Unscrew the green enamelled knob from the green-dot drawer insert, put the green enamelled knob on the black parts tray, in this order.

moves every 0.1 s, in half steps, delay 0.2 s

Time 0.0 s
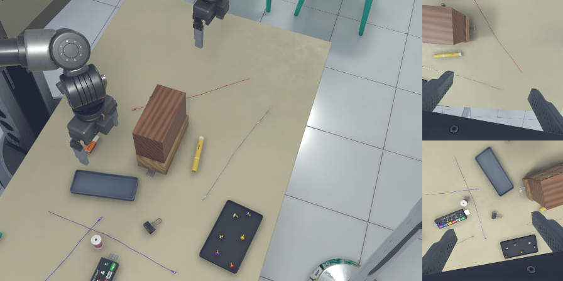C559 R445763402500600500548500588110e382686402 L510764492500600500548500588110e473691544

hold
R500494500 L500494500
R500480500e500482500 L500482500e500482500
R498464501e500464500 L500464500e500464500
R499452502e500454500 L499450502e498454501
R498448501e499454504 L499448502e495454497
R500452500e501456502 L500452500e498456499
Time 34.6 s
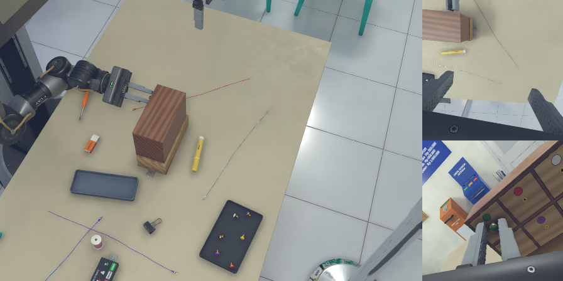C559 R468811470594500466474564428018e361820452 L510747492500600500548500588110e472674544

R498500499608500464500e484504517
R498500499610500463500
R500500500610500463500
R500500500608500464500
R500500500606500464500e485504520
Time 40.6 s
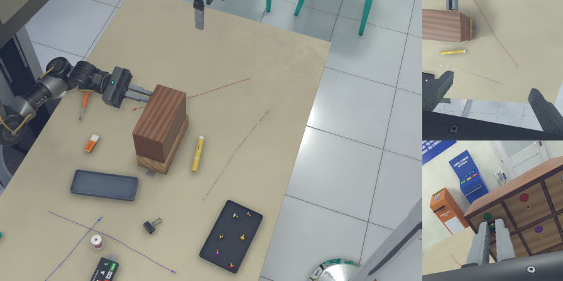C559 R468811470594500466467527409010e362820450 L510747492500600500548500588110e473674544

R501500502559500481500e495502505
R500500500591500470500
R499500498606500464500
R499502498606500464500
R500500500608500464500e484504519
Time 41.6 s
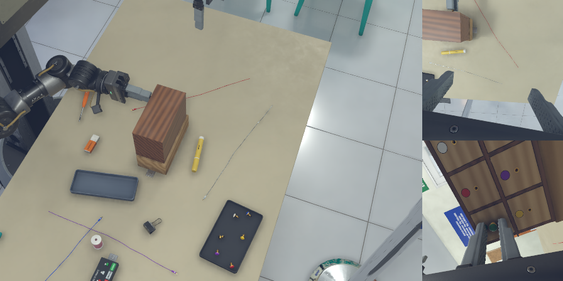C559 R468811470594500465513593535018e354822459 L510746492500600500548500588110e473674544

R498500501608500464500e483502523
R500500500606500464500
R500500500606500464500
R500500500606500464500
R498498501608500464500e484500525
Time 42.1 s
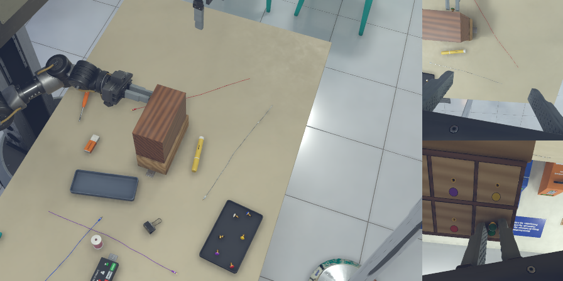C559 R468811469594500465535514593018e350823466 L510746492500600500548500588110e473673544

R498500501608500464500
R500500500606500464500
R500500500608500462500
R500500500608500462500e486498526
R501500502606500464500
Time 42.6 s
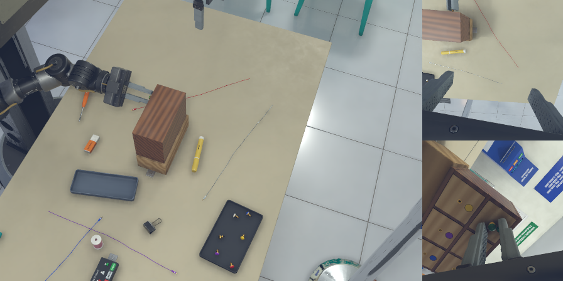C559 R468811469594501465522421557018e345822474 L510746492500600500548500588110e473673544

R500500500606500464500
R498500501608500464500e489496528
R498498501608500464500e492496518
R500500500608500464500e497498505
R500500500606500462500e499500502
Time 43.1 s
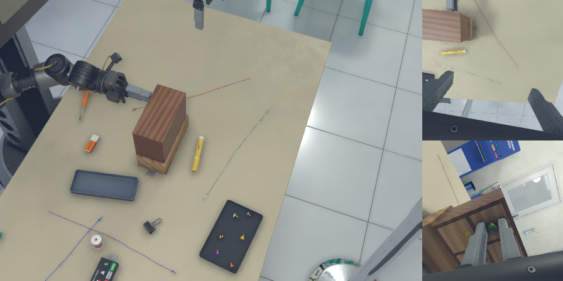C559 R468811470594501466491404473018e343822480 L510746492500600500548500588110e473674544

R500500500608502462500e501502498
R500500500608502464500e501500504
R500498500597500467482e498498507
hold
R500500500500500500500
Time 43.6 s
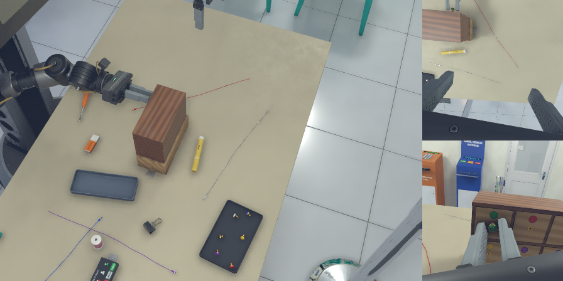C559 R468811470594500466467475409018e343821481 L510746492500600500548500588110e472674544

R500500500447500518500
R500500500411500531500
R500500500394500536500e513506464
R500500500392500536500
R499500498392500536500
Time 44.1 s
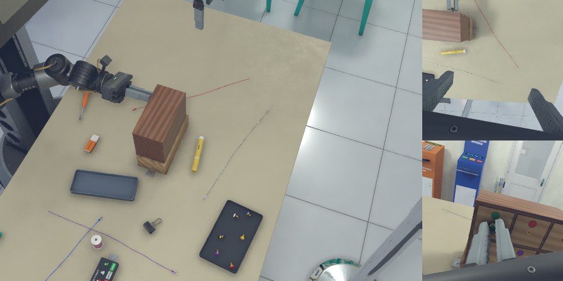C559 R468811470594501466472446421010e343822480 L510747492500600500548500588110e473673544

R499500498392500538500e516502465
R499500498392500538500
R499498498394500536500
R499498498392498536500
R499498498394500536500e519502468
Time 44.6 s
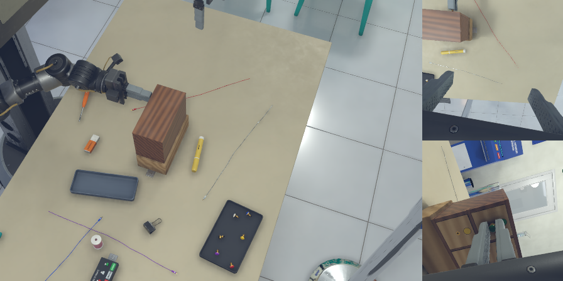C559 R468811470594501465506401515010e347823469 L510747492500600500548500588110e473673544

R499498498394500536500
R499496498392500536500
R499496498392500536500e520496474
R499496498392500536500
R500496500393500534500
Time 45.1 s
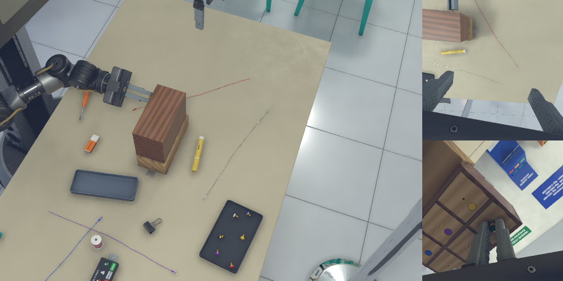C559 R468811470594501465533465588010e352822462 L510746492500600500548500588110e472673544

R500496500393500534500e521496476
R500496500394500536500
R500496500392498536500
R501496502390498537500
R499496502392500536500e523494478
